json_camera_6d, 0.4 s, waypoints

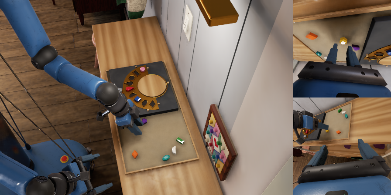R -149 242 1060, 64 -6 77, 44 85 -29, 94. L -32 116 1235, 44 58 69, 10 -79 60, 30. Base. Camera 1981, 0 -60 -80
{"right": {"position": [-0.149, 0.242, 1.060], "rotation": [0.635, -0.526, -0.566, 0.440, 0.848, -0.295], "gripper": 0.094}, "left": {"position": [-0.032, 0.116, 1.235], "rotation": [-0.894, 0.193, 0.404, 0.100, -0.793, 0.601], "gripper": 0.030}, "base": [0.000, 0.000, 0.000]}

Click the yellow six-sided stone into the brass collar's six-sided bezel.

{"right": {"position": [-0.149, 0.242, 1.060], "rotation": [0.635, -0.526, -0.566, 0.440, 0.848, -0.295], "gripper": 0.094}, "left": {"position": [-0.032, 0.126, 1.247], "rotation": [-0.894, 0.193, 0.404, 0.101, -0.793, 0.601], "gripper": 0.030}, "base": [0.000, 0.000, 0.000]}
